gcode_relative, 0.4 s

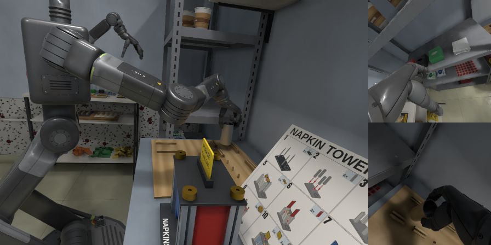R 646 -192 129, 0 0 -100, 98 -21 0, 45, tips 16 16 124, 24 76 125, 6 76 125, -10 40 61, -21 41 54. L 341 428 399, 0 0 -100, -100 0 0, 96, tips 15 12 123, 21 -106 124, 4 -106 125, -13 -107 122, -28 -104 102. Base. Camera 39 -859 399, 46 83 -30, 88 -46 9

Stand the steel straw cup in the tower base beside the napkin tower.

T1 G91 G1 X-42.6 Y-81.9 Z27.7 A-0.2 B-0.3 C2.5 S30.6
T1 M100 (ring) 0.1 1.2 -2.5
T1 M100 (little) -0.7 -0.2 -2.1
T2 G91 G1 X-0.1 Y-0.7 Z0.3
